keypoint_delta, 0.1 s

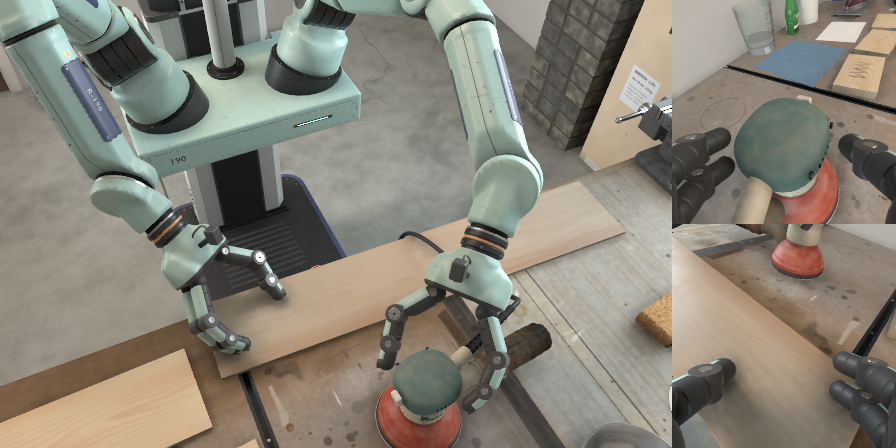R -128 820 506, 67 62 -41, -45 -10 -89, 92, tips 0 -58 176, 15 56 178, -15 56 178. L 127 741 363, -38 55 -74, -86 8 51, 102, tips 0 64 176, 15 -60 178, -15 -60 178. Camera 850, 0 76 65, 100 0 0

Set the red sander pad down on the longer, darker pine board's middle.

R501503500500502504496501496t500500500m500500500 L500500500507500496495500503t500497500i500503500m500503500
